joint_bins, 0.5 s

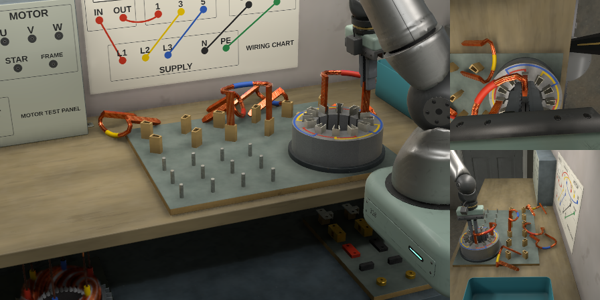R joints 41 32 -71 125 37 46 40, -41 -392 971, -8 -2 -100, -10 100 -1, 10. Torso joints 533. Base. Camera 739 982 1532, -28 -86 -42, -95 32 -2

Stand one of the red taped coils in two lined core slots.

152 141 159 134 151 107 111 0 128 128 128 128
